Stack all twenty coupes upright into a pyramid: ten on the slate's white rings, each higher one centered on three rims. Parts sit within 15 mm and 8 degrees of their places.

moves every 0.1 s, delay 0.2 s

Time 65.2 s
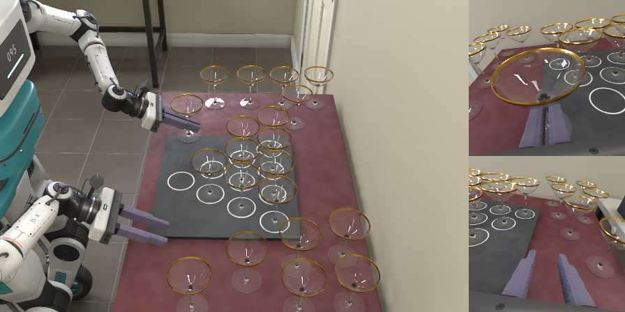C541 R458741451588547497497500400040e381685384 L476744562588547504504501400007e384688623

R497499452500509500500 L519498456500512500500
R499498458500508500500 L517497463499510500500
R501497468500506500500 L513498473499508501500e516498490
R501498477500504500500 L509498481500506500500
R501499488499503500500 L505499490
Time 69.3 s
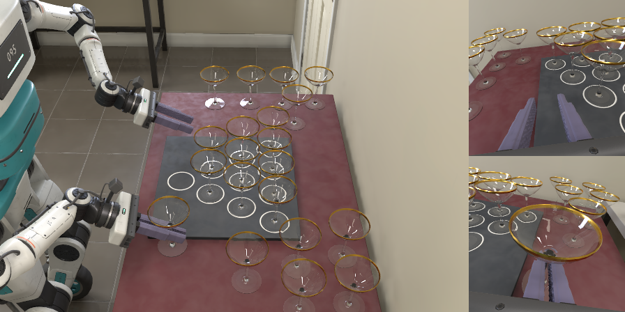C541 R467744464588547507508500400007e388688390 L469741573588547509510500401040e377682630

R484502553500490500500e512515525 L498499559500484500500
R485501553500490500500 L499498558500485500500
R487500553500490500500 L500498552500486500500
R489499553500489500500 L500499544500488500500
R493497554500489500500 L499499533501491500500
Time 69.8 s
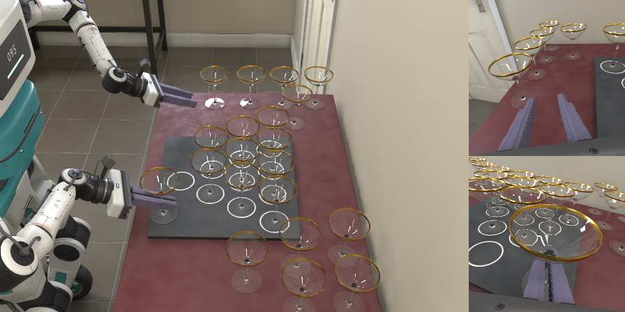C541 R460745493585546523526500404007e395697404 L468739604582547533538499407040e372674635

R497495553501489500500 L499499524501493500500
R501494548501490501500 L500499513
R505494541500492501500
R506495531500494500500
R505496521500495500500
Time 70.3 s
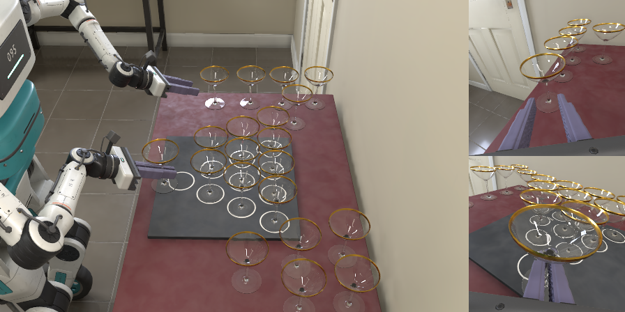C541 R459743520580547538543500410007e403699420 L469739615578547542547500412040e372671636

R503497510
R502498503
hold
hold
R505504501 L512508507
R512509502 L526517515
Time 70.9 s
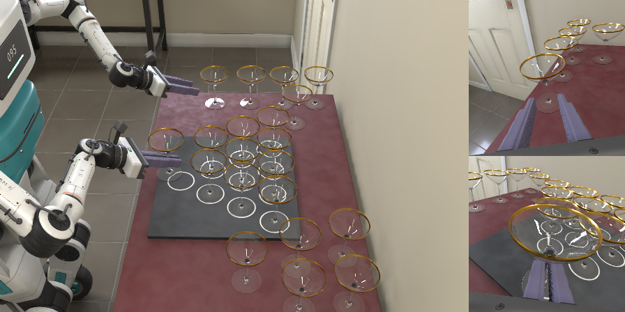C541 R461741526578547542547500412007e405698423 L469739615578547542547500412040e372672636

R515513502 L536523520499500501500
R513514501e502500506 L538524521
R509513501e501501506 L534521519500500500500
R505510501e499502505 L528517516
R501507501e498502503 L519511510
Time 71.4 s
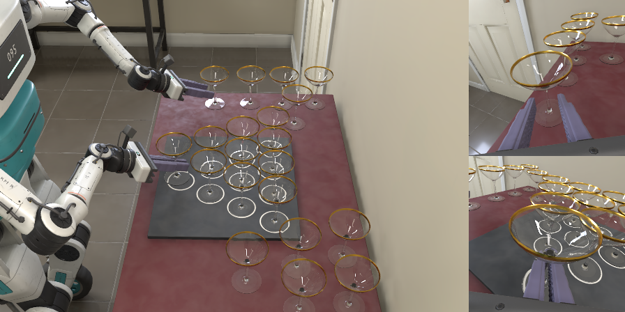C541 R467747526578547542547500412007e406698426 L485749624578547542547500412040e379680630

R500504500e499502502 L510506505
R500502499e500501501 L504502502
hold
hold
R500501500500500500533 L500500500500500500460
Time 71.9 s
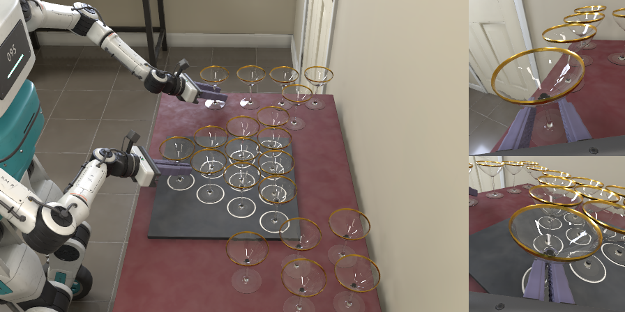C541 R468750527578547542547500412007e406699427 L492753628578547542547500412040e382682628

hold
hold
hold
R500500500
hold
hold
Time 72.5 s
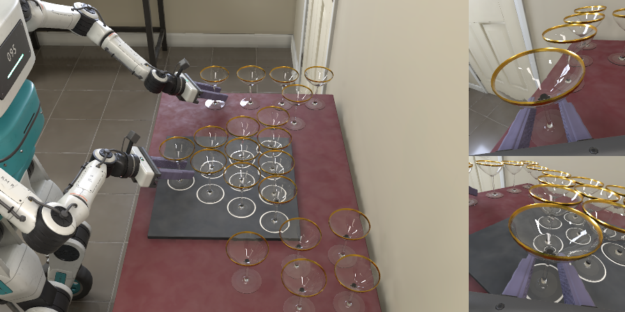C541 R468750527578547542547500412040e405699427 L492753628578547542547500412026e382682628

hold
R500499499 L500499500
R496497497 L499495500
R491495495 L499489498
R484491491 L498481493500501500500
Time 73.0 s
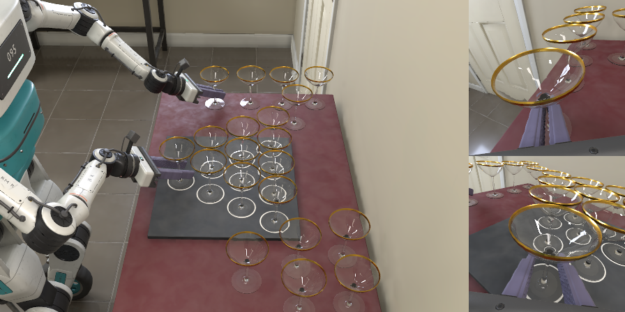C541 R467750526578547542547500412040e405699426 L492753628578547542547500412007e382682628

R479488487500501500500 L497476486500502500500
R477487481 L498473477500503500500
R478488475500502500500 L500471468500504500500e503489504
R486492466500504500500 L506469462500506500500
R495496459500506500500 L511469459500507500500
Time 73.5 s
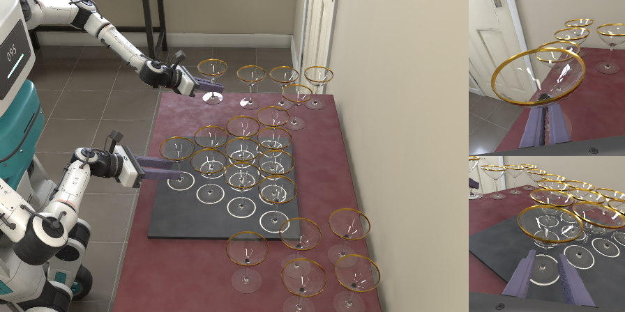C541 R456744518578547541546500411040e402698416 L491740618580547538543500410007e381676631

R506498452500508500500 L515469457500507500500
R514498448500510499500 L518470456500507500500
R520498448500510499500e491485472 L518471456500508500500
R524498449500510500500 L518472455500509499500
R526497449500510500500 L518474454500509499500
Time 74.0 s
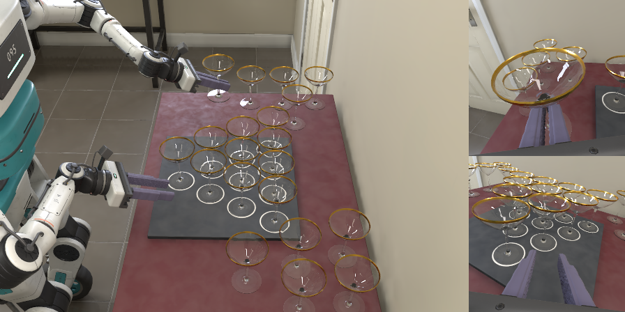C541 R460742491584546528532500405040e395693400 L498723594584548527531500405007e389676628

R527497449500510500500 L519477453500509500500
R527497450500510500500 L520480452499510500500
R527498451500510500500 L520483451499510500500
R528498451500510500500 L520486450500511500500
R528498451500510500500 L521490450500511499500
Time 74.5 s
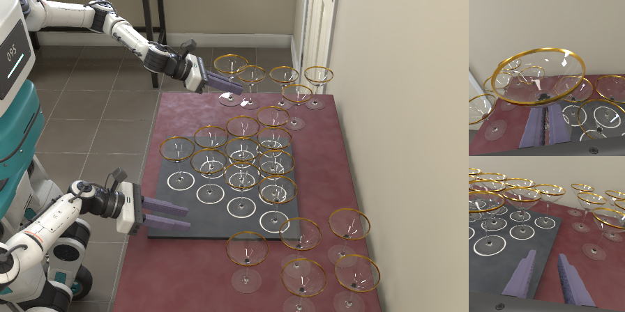C541 R474741464588546512514500401040e390685389 L508712568587547512513500401007e402677618

R526497456500509500500 L522494449500511499500
R521498462499507500500 L523497449500510500500
R517498470499506500500 L523499449500510500500
R512499479500504500500e502493497 L522501450500510500500
R506499489500503500500 L520503455499509500500
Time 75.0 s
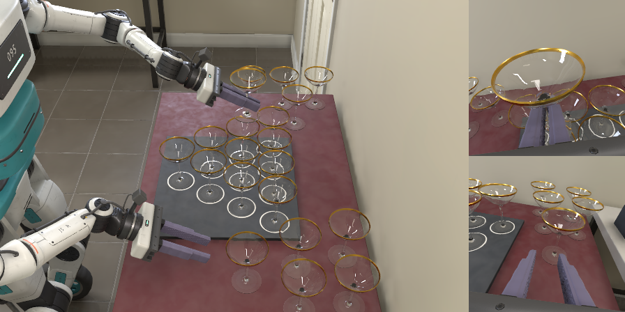C541 R486739441588547499499500400040e388679384 L520709540588547495494500400007e414678603

R502500496 L518504462499508500500
R500500500500500500500 L513503471500507500500
L509502479500505499500
L504502489
hold
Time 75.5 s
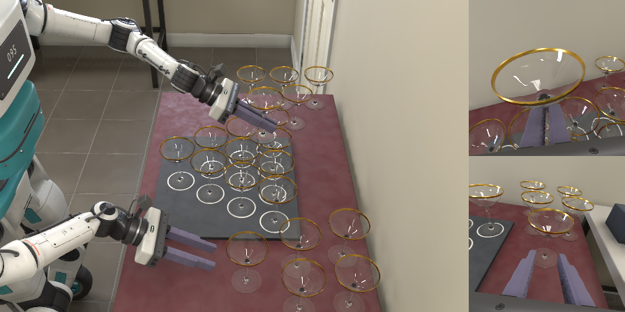C541 R488739438588547497496500400040e388678384 L529710521587547482480500402007e421678590

hold
hold
R514508500 L500504500500500501500
R530516500 L500508500
R541521501 L500512499
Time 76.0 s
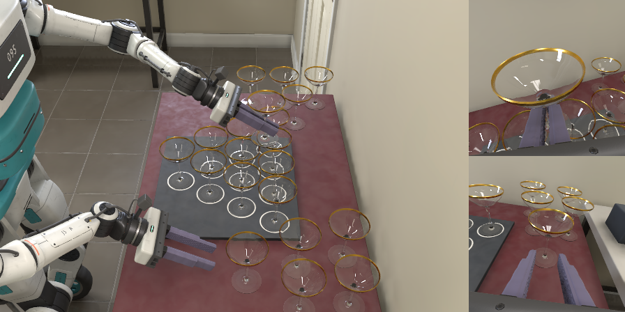C541 R490741438588547497497500400040e390679385 L529711520586547482480500402007e422678589

R544523500 L500513499
R540521500 L500512500
R532516500 L500511500
R521510500 L500507500
R512505500 L499503500
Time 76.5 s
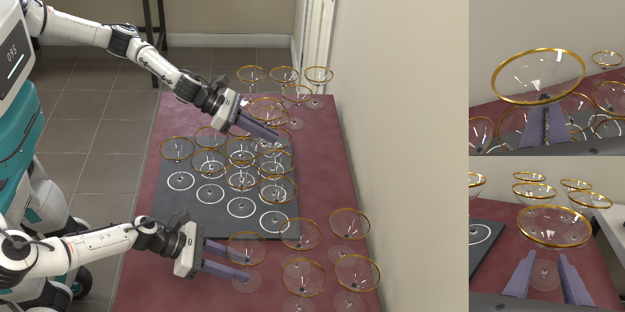C541 R511752438588547497497500400040e400685398 L529718520586547482480500402007e421681588

R505502499 L499501500
hold
hold
R500500500500500500460 L500500500500500500533
hold
hold
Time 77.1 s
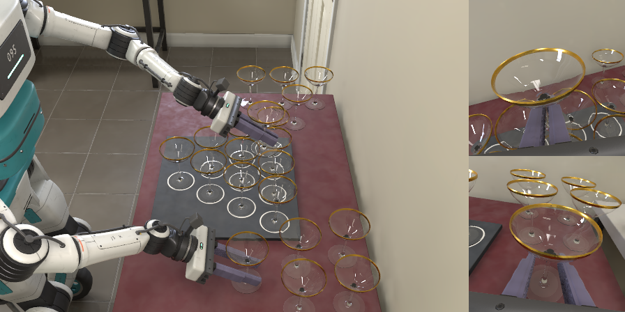C541 R514753438588547497497500400040e402686400 L529719520586547482480500402007e420681588

hold
hold
hold
R500499500
R500495500 L495497501
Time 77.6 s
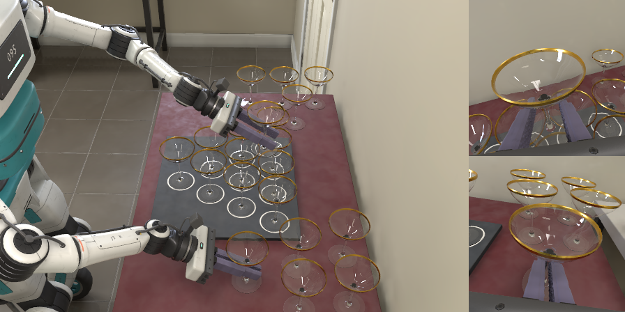C541 R514753438588547497497500400007e402686400 L529719520586547482480500402040e420681588

R500489501 L490494502
R499481503500499500500 L482490505
R499475506 L476488506
R499468512500498500500 L470487512500499500500
R499463519500497500500 L467488518500498500500
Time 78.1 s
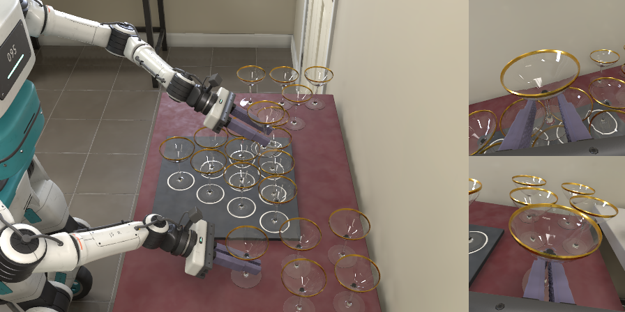C541 R514746439588547498497500400007e402682397 L521715521586547482480500402040e418681594

R499460525500497500500 L468492529500496500500
R500460530500496500500 L471498539500494500500
R501462536500495500500 L475504547500492500500
R502464539500494500500e516481509 L479508552500492500500
R503467541500494500500e517483513 L484511554500491500500
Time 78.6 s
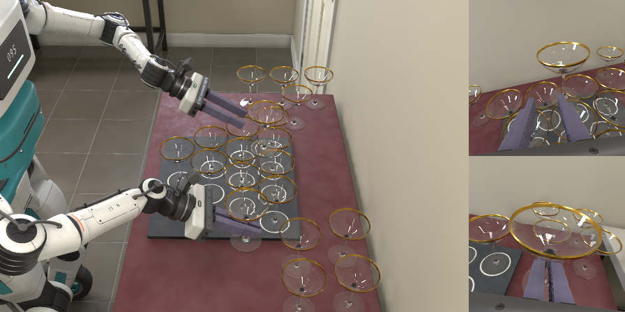C541 R514725453588547504504500400007e407673397 L505712539588547490488500401040e407681611

R504470543500494500500 L487512554501491500500
R507477545500494500500 L488515553501491501500
R510482546500493500500 L490517553500491500500
R512489544500494499500 L492519553500491500500
R513496539500495499500 L493520553500492500500
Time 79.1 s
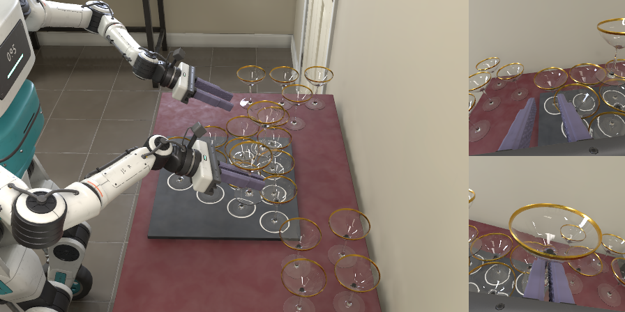C541 R518711477587547514516500401007e416666407 L498719569588547504505500400040e393678625

R511500530500496500500 L494521552500492500500
R508502520501497500500 L496522552500491500500
R504502510 L498522552500491500500
R501501503500499500500 L499521551500492500500
R500499500 L501518547501493500500
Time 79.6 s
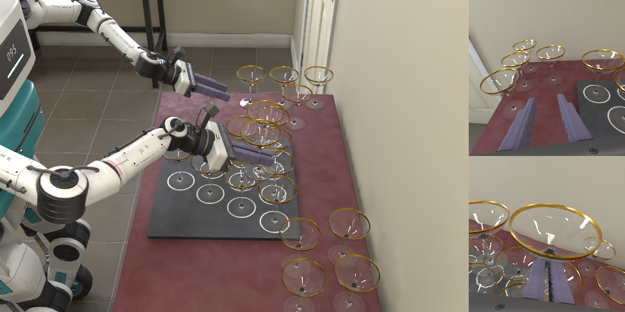C541 R523711491586547520522500403007e422667418 L496731597586547518520500402040e383675631

L503516542501493500500
L504512533500495500500
L503508523500497501500
L501503512500498500500
L500501503
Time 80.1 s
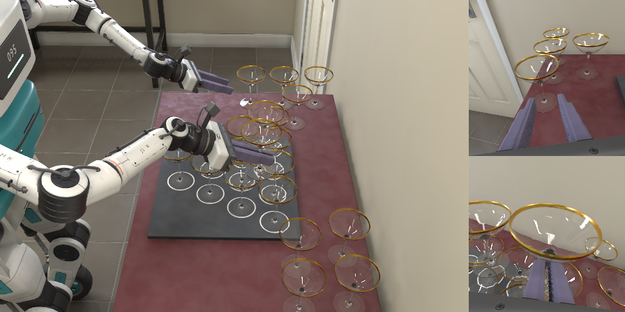C541 R523710492586547520523500403007e422666418 L498739618584547527530500405040e381675632

hold
hold
R504504505 L514508505
R507509510 L529516510
R508513512 L539522513
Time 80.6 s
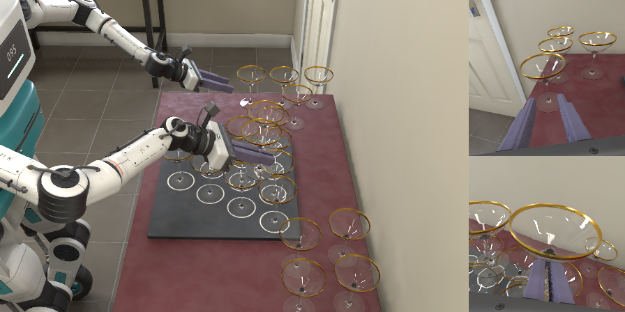C541 R524711492586547520523500403007e422667419 L500740620584547528531500405040e382677630

R507513511 L541523514
R505512507 L537521512
R503510504 L531517510
R501507502 L520511507
R500504501 L511506503
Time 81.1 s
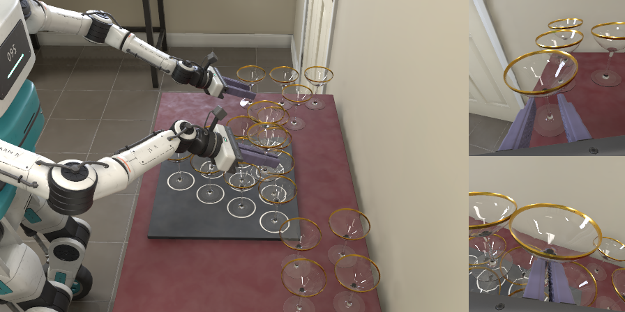C541 R528718497586547520523500403007e423670426 L520752626584547527531500405040e397686616

L505503501
hold
L500500500
R500501500500500500533 L500500500500499500460
hold
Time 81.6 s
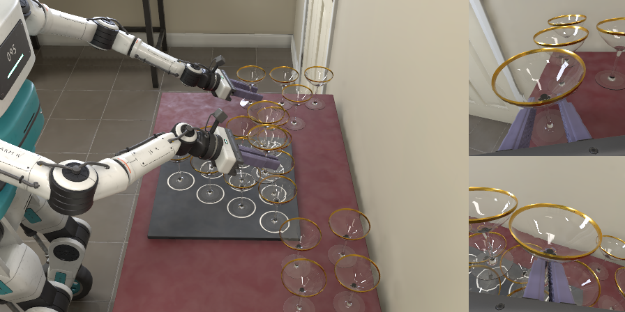C541 R528719497586547520523500403007e423671427 L523753627584547527531500405040e400687613

L500500500500500500500
hold
hold
hold
R499499499 L500499500
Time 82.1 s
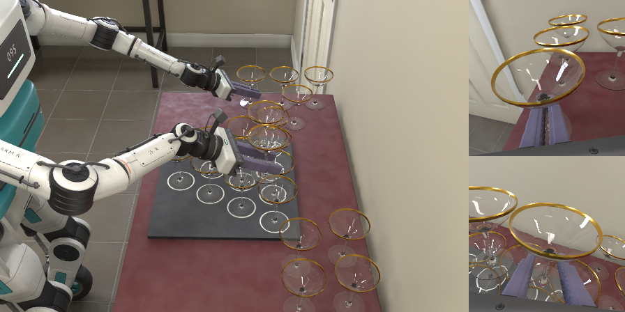C541 R528719497586547520523500403040e423671427 L523753627584547528532500405007e400687613

R496497499 L500495500
R491494497 L498489499
R484491495 L493482496500501500500
R477488494 L488477493500503500500
R471485490 L483474487500504500500
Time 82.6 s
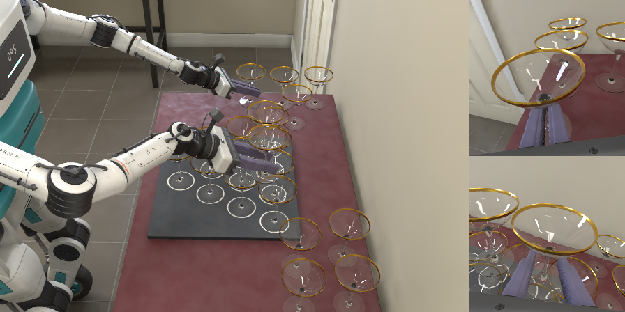C541 R524717496586547520523500403040e422670423 L522749626584547528531500405007e398684616

R468484485500501500500 L481472481500505500500
R469487476 L485466476500507500500
R473490468 L490460473500508500500
R481490459500501500500 L493456470500509500500
R489488453500502501500 L494455468500509500500
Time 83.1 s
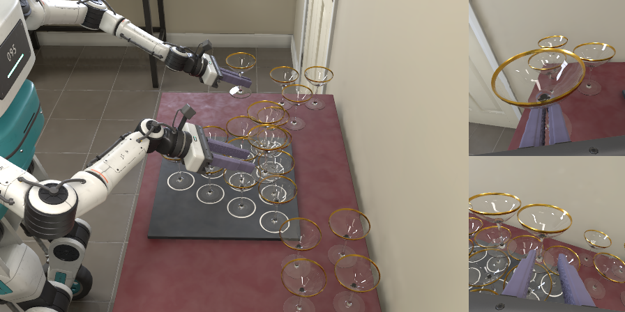C541 R507709486586546520522500402040e415668406 L513732616586547518521500402007e389674628

R495487450500502501500 L494455468500509500500
R499487449500502500500 L495456468500509500500
R501488453500502500500 L497460471500509500500
R502489459500502500500 L497466474500508500500
R502492468500502500500 L498474480500506500500
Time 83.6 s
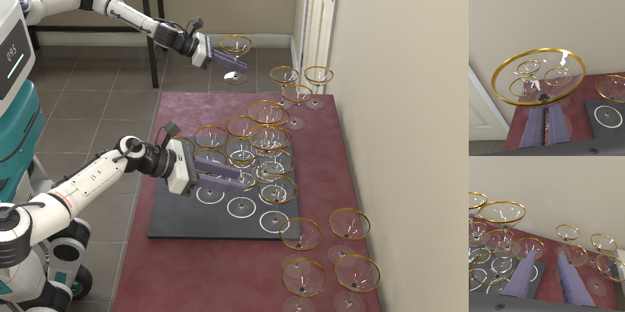C541 R504703459587547517519500402040e402661387 L510708599588547504504501400007e387663633

R502494477 L499481486499504500500
R501497488 L499489493
hold
hold
hold
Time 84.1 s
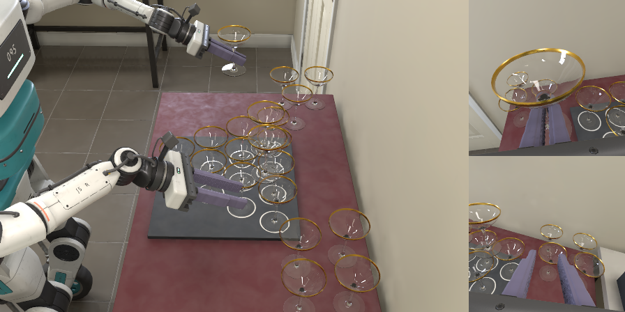C541 R504700449587547515517500401040e397658382 L509700592588548498498500400007e387660634

hold
B502500500
B509500500
B520500500
B527500500
B522500499
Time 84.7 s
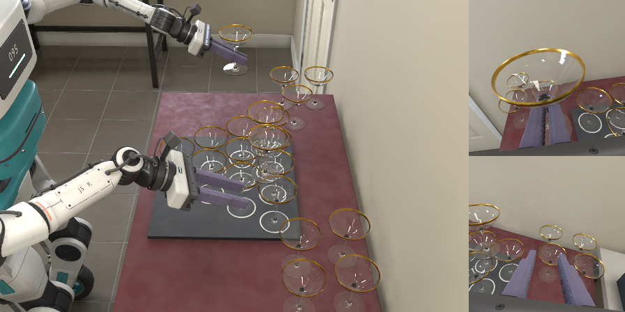C541 R508699449587547515517500401040e401658382 L513699592588547498498500400007e391660634

hold
hold
hold
hold
hold
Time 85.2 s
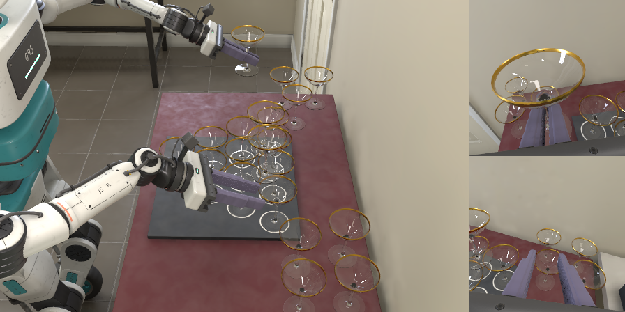C541 R513700449587547515517500401040e406658382 L518699592588547498498500400007e396660634

R500500499
hold
hold
hold
R500501500 L500501500
R500505500e500505500 L500505500e500505500
